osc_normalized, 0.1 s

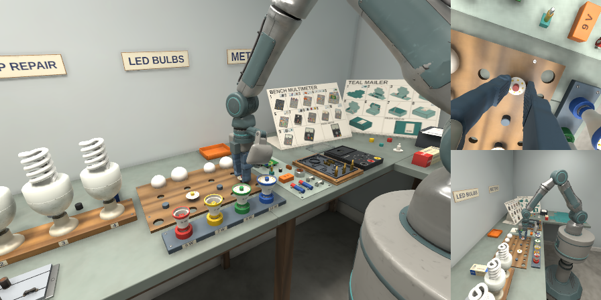R 506 144 22, -2 -1 -100, -100 -1 2, 28. Base. Camera -42 502 385, 82 -43 -37, -48 -87 -6

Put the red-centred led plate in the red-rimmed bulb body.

[0.000, 0.000, 0.000, 0.000, 0.000, 0.000, 0.37, 0.000, 0.000, 0.000]
